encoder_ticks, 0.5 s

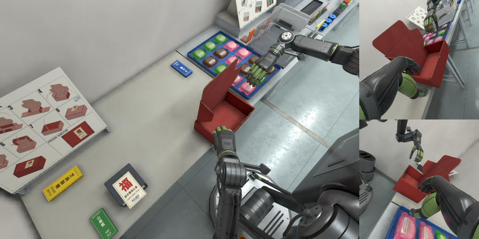R joints 55 54 -63 69 135 -80 -95, 465 -250 899, -4 42 -90, -9 90 43, 62, tips 15 8 124, 21 85 125, 4 86 125, -12 86 121, -28 88 109. L joints -2 41 -18 142 40 -62 4, 345 110 913, 21 -22 -95, -69 65 -30, 57, tips 15 -10 125, 21 -83 126, 4 -83 125, -13 -83 122, -27 -85 109. Torso joints 434. Base. Camera 249 422 1597, 37 -31 -87, -64 -77 0
2673,2660,1333,2832,3587,1133,963,62,15,8,124,21,85,125,4,86,125,-12,86,121,-28,88,109,2027,2510,1842,3665,2500,1338,2098,57,15,-10,125,21,-83,126,4,-83,125,-13,-83,122,-27,-85,109,434,0,0,2048

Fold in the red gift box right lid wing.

2671,2661,1334,2836,3588,1135,963,63,15,8,124,21,84,125,4,86,125,-12,86,121,-28,87,109,2261,2229,1620,3473,2235,1039,2252,57,15,-11,124,21,-83,125,4,-83,125,-13,-84,122,-28,-85,109,435,0,0,2048
